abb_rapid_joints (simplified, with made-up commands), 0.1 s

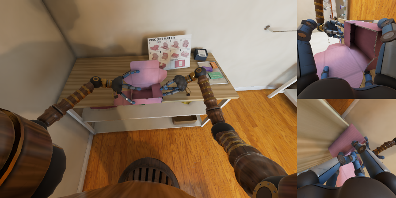R joints 26 37 -42 72 78 -96 -81, 714 -41 878, -18 78 -60, -13 58 80, 0, tips 0 28 159, 33 5 190, -1 36 190, -33 3 190. L joints 75 53 -99 94 124 -53 -38, 670 187 929, 23 -92 -31, -73 4 -68, 195, tips 0 120 173, 117 0 174, 1 -118 174, -123 -3 171. Torso joints 374. Base. Head 8 55. Camera 108 12 1607, 57 8 -82, 14 -99 0
T_ROB_R: MoveAbsJ [26.0,37.0,-41.6,71.9,77.7,-95.5,-81.2], v10, fine, tool0;
T_ROB_R: g_MoveTo 0.0;
T_ROB_R: Set_thumb [0.0,27.7,159.2];
T_ROB_R: Set_index [32.7,4.8,189.7];
T_ROB_R: Set_middle [-1.2,36.0,190.2];
T_ROB_R: Set_ring [-32.6,3.4,189.7];
T_ROB_L: MoveAbsJ [75.3,53.3,-98.6,93.7,123.6,-53.2,-37.9], v10, fine, tool0;
T_ROB_L: g_MoveTo 195.4;
T_ROB_L: Set_thumb [0.0,120.1,173.2];
T_ROB_L: Set_index [117.0,0.3,174.3];
T_ROB_L: Set_middle [0.7,-117.7,173.9];
T_ROB_L: Set_ring [-122.7,-3.4,171.3];
Set_torso [373.6];
Set_base [0.0,0.0,0.0];
Set_head [8.0,54.9];

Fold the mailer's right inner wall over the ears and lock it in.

T_ROB_R: MoveAbsJ [26.2,37.9,-44.5,77.1,71.4,-96.2,-75.9], v300, fine, tool0;
T_ROB_R: Set_thumb [0.0,28.9,158.5];
T_ROB_R: Set_index [32.7,5.4,189.7];
T_ROB_R: Set_middle [-1.2,34.2,190.2];
T_ROB_R: Set_ring [-32.2,3.5,189.6];
T_ROB_L: MoveAbsJ [75.3,53.3,-98.7,93.6,123.8,-53.3,-37.6], v10, fine, tool0;
T_ROB_L: Set_thumb [0.0,117.1,174.9];
T_ROB_L: Set_middle [0.4,-117.9,174.2];
T_ROB_L: Set_ring [-119.6,0.6,172.9];
Set_head [8.2,54.9];
